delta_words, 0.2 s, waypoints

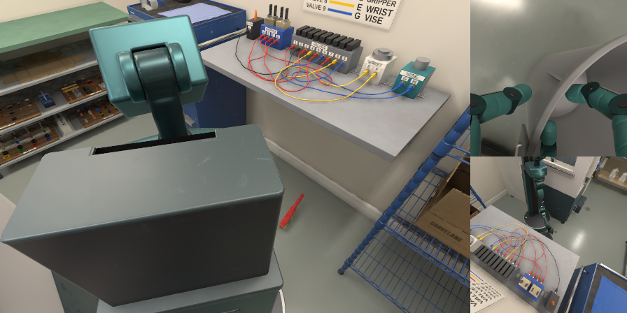R -219 1153 691, 8 94 33, 92 -20 34, 42, tips 0 -29 153, 25 15 152, -26 15 153. Base. Camera 1391, -2 72 69, 100 3 0

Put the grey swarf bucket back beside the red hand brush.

R up 25 open 1t500500500i500500500m500500500 B500500500
